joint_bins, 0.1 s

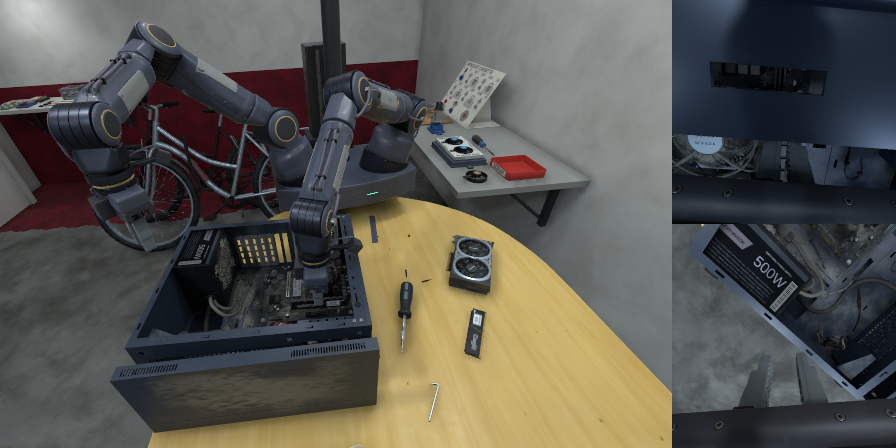R joints 62 30 50 77 -43 79 -138, 442 -500 269, -1 0 -100, 79 61 0, 24. L joints -52 85 -32 53 22 59 111, 500 -185 70, 0 -2 -100, 98 -17 0, 6. Torso joints 533. Base. Camera 1000 -241 633, -80 17 -58, 24 97 -5

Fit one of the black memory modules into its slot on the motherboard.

128 128 128 128 128 128 128 56 128 128 128 128 128 128 128 0 128 128 128 128
